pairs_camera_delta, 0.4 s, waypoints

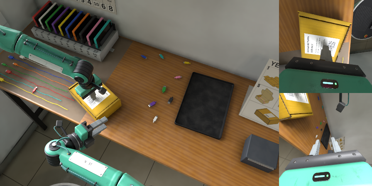R -144 123 941, 70 -42 58, 19 -67 -72, 40. L -219 20 1116, 3 51 86, -72 61 -33, 0. Base. Camera 1044, -4 -51 -86

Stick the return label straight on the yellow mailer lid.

R: position x=+7 y=+2 z=-5 rotation rx=+0.2 ry=+0.1 rz=-0.1 | L: position x=-2 y=+1 z=-3 rotation rx=-0.2 ry=-0.1 rz=+0.1 | base forward=+0 left=-1 turn_left=+0.0
